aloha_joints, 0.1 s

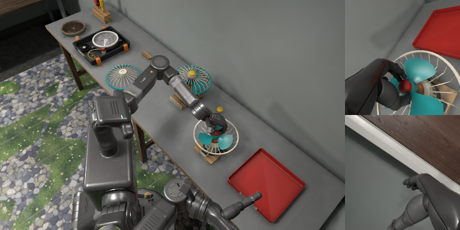R joints 13 132 27 131 -130 81 6, 398 -347 677, 99 3 12, 3 -100 2, 96, tips 15 -12 123, 21 106 124, 4 106 125, -13 107 122, -28 104 102. L joints 96 54 -104 115 52 -67 76, 491 220 171, 0 0 -100, -100 -9 0, 36, tips 15 -21 124, 24 -73 126, 7 -73 126, -10 -40 65, -22 -39 58. Torso joints 324. Base. Camera 155 -478 1298, 9 59 -80, 99 -13 1
[1.682, 0.942, -1.811, 2.009, 0.914, -1.178, 1.335, 0.38, 0.015, -0.021, 0.124, 0.024, -0.073, 0.126, 0.007, -0.073, 0.126, -0.010, -0.040, 0.065, -0.022, -0.039, 0.058, 0.234, 2.308, 0.474, 2.280, -2.269, 1.420, 0.107, 1.00, 0.015, -0.012, 0.123, 0.021, 0.106, 0.124, 0.004, 0.106, 0.125, -0.013, 0.107, 0.122, -0.028, 0.104, 0.102, 0.324, 0.000, 0.000, 0.000]

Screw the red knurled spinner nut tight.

[1.672, 0.791, -1.793, 1.958, 0.923, -1.522, 1.804, 0.38, 0.016, -0.021, 0.124, 0.024, -0.073, 0.126, 0.007, -0.073, 0.125, -0.010, -0.040, 0.066, -0.022, -0.039, 0.059, 0.235, 2.308, 0.475, 2.278, -2.267, 1.418, 0.104, 1.00, 0.015, -0.012, 0.123, 0.021, 0.106, 0.124, 0.004, 0.106, 0.125, -0.013, 0.107, 0.122, -0.028, 0.104, 0.102, 0.324, 0.000, 0.000, 0.000]
